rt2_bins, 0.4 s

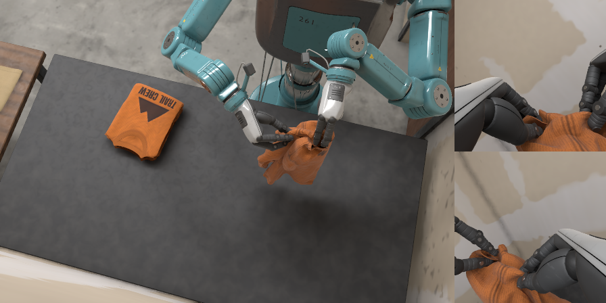R 500 -42 471, -7 92 -38, 100 8 1, 0, tips 15 37 126, 21 52 126, 4 52 126. L 509 31 512, 58 -1 -82, -82 0 -58, 0, tips 13 -36 125, 22 -50 126, 4 -50 127. Base. Camera 901 -85 1528, -30 -8 -95, -21 98 -2

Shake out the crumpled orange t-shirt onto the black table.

0 128 128 128 128 128 128 255 128 128 128 128 128 128 128 128 128 128 128 128 128 128 128 255 128 128 128 128 128 128 128 128 128 128 128 128
